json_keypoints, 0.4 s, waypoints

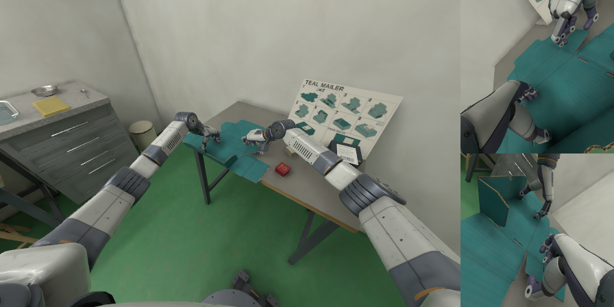R 713 -39 828, 21 1 -98, 49 86 12, 34, tips 18 12 109, 16 79 107, 6 44 75, -9 40 66, -21 39 60. L 729 172 816, 1 0 -100, -81 58 -1, 78, tips 15 2 124, 21 -90 125, 3 -93 125, -13 -92 122, -28 -93 108. Base. Head 6 44. Camera 125 6 1341, 72 8 -69, 11 -99 0
{"right": {"points": [688.0, -40.7, 945.1, 699.9, -62.5, 824.6, 726.7, -16.0, 831.0], "thumb": [17.6, 12.1, 108.7], "index": [16.0, 78.6, 107.3], "middle": [6.3, 43.7, 74.7], "ring": [-9.5, 40.4, 66.1], "little": [-20.8, 38.9, 59.7]}, "left": {"points": [727.2, 172.4, 936.3, 689.2, 200.9, 815.7, 768.6, 143.8, 816.9], "thumb": [15.0, 1.6, 124.0], "index": [20.9, -89.7, 125.2], "middle": [3.3, -92.6, 124.6], "ring": [-12.5, -92.4, 121.7], "little": [-27.9, -93.3, 107.5]}, "base": [0.0, 0.0, 0.000], "head": [0.111, 0.761]}

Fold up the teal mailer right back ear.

{"right": {"points": [697.7, -26.3, 966.8, 718.3, -33.0, 846.5, 740.0, 6.8, 857.0], "thumb": [14.4, 18.7, 105.1], "index": [16.0, 78.7, 107.3], "middle": [6.3, 43.7, 75.0], "ring": [-10.2, 40.4, 66.1], "little": [-21.2, 38.8, 60.1]}, "left": {"points": [728.4, 175.8, 912.2, 694.4, 200.1, 792.4, 761.4, 151.8, 792.0], "thumb": [15.4, -3.3, 124.0], "index": [20.3, -90.4, 125.3], "middle": [4.0, -92.7, 125.5], "ring": [-12.4, -92.0, 121.7], "little": [-28.0, -93.0, 108.2]}, "base": [0.1, -0.1, 0.001], "head": [0.112, 0.760]}
